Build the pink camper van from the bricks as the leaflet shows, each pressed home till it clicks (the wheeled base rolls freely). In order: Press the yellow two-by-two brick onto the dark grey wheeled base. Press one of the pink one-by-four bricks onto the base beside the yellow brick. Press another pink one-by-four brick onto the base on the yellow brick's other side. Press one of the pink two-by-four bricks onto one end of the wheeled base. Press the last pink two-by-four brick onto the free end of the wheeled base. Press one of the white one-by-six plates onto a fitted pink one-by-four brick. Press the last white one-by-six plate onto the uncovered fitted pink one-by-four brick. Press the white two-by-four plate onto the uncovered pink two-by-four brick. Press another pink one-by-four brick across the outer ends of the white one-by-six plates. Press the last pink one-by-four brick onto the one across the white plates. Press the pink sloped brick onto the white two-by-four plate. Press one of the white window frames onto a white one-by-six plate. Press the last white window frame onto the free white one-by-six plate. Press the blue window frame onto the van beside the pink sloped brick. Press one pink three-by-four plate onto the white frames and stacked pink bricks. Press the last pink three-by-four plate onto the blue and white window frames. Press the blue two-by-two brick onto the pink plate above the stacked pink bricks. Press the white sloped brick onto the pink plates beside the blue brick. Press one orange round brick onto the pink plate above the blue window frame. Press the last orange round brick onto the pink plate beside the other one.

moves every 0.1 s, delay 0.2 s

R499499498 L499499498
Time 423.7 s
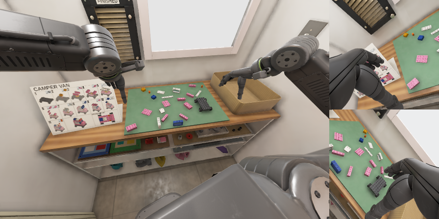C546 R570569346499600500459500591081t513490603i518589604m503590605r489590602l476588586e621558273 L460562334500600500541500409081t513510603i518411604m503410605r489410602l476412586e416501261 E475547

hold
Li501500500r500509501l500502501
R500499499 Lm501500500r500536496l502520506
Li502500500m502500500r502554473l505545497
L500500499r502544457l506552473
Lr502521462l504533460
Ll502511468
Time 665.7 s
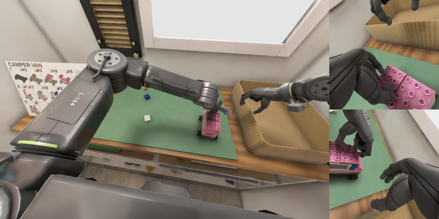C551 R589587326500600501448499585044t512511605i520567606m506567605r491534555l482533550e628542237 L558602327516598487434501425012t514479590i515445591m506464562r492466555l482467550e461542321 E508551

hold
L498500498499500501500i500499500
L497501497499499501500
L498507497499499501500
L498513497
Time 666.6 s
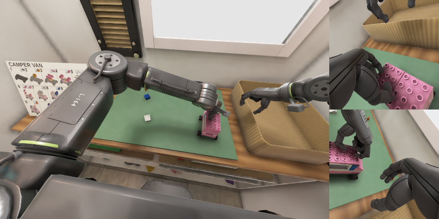C551 R589587326500600501448499585044t512511605i520567606m506567605r491534555l482533550e629542237 L558604326515598486433500426012t514478590i515443590m506464563r492466556l482467550e461544321 E508551

L500508500t500501502i499499502
L499502500t500496501i500504500m500500498r500500498l501500499
L499500500t501490499i501509498m500500497l501500498
L499497499t501487497i502512496r500500497
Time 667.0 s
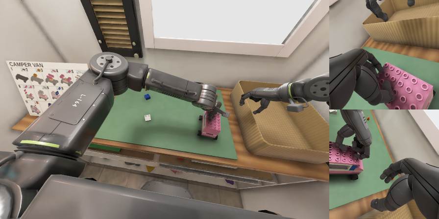C551 R589587326500600501448499585044t512511605i520567606m506567605r491534555l482533550e629542238 L558605327515598486433500426012t514477588i514442590m506464563r492466556l482467550e462545322 E508551

L499492498t501493499i501507498m500500497l501500498
L499488498t499510503i498492503m500500502r500500502l500500502e501489499
L498489498i498490505m500500502r500500502l500500502e501490499
Lt499510503e499497500
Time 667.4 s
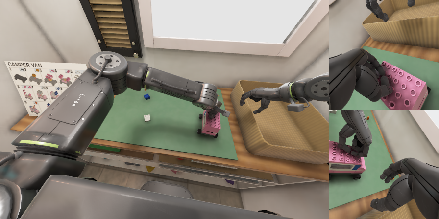C551 R589587326500600500448500585044t512511605i520567606m506567605r491534555l482533550e628542237 L557604326515598486433499426000t515467587i516453587m506464559r492466553l482467548e461544321 E508551

Lm500500502
Li500499500
hold
hold
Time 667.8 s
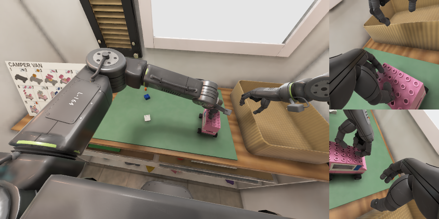C551 R589587326500600501448499585044t512511605i520567606m506567605r491534555l482533550e628542237 L557602326515598486433499426013t514478590i514443592m506464562r492466555l482467550e461542321 E508551

L490497505500501500500
L479495512501502501500
L464495522502504502500e468491502
L453497528502505502500
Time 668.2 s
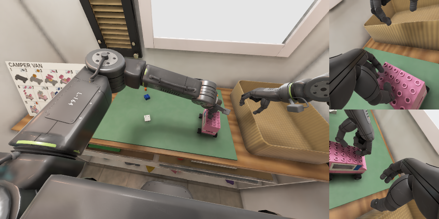C551 R589587326500600501448499585044t512511605i520567606m506567605r491534555l482533550e628542237 L556602327515598486432499426013t514479591i514442592m506464563r492466555l482467550e460542321 E508551

L445499533503506503500
L442501536503506503500
L440503537503506503500e451499495
L439505537503506503500e454501493
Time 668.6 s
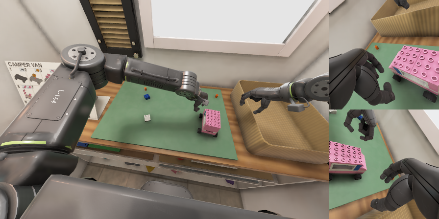C551 R589587326500600501448499585044t512511605i520567606m506567605r491534555l482533550e628542237 L540600337511599488428500430013t514479591i514442592m506464563r492466555l482467550e447540322 E508551

L439506537503506503500e456502491
L439507537503506503500e459507490
L439508537503506503500e462509489
L439509537504506502500e466512489
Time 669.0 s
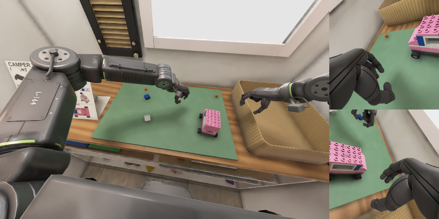C551 R589587326500600501448499585044t512511605i520567606m506567605r491534555l482533550e629542237 L520602350507599491423500436013t514479591i514442592m506464563r492466555l482467550e430540319 E508551

L439510538504506502500e470513489
L439511537504506503500
L440512537504506503500
L441514536504507503500
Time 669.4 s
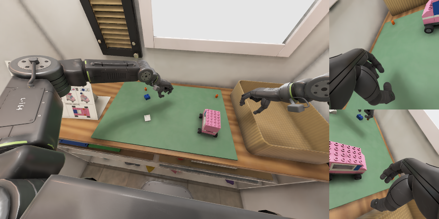C551 R589587326500600501448499585044t512511605i520567606m506567605r491534555l482533550e629542237 L499606364504600494419500441013t514479591i514442592m506464563r492466555l482467550e418544316 E508551

L445516533504506502500
L451518529503505502500
L462519522503504501500
L473518516502503501500
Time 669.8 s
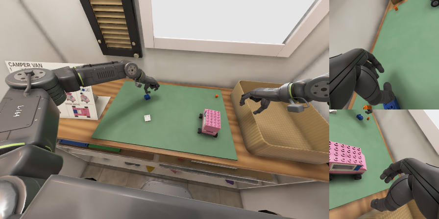C551 R589587326500600501448499585044t512511605i520567606m506567605r491534555l482533550e629542237 L480611376501600498415500447013t514479591i514442592m506464563r492466555l482467550e411550312 E508551

L485513508
L493507503
L498502500
hold
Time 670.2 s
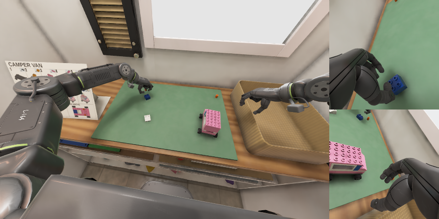C551 R589587326500600501448500585044t512511605i520567606m506567605r491534555l482533550e629542237 L471617382501600499413500450013t514479591i514442592m506464563r492466555l482467550e410556312 E508551

hold
hold
hold
L501499499
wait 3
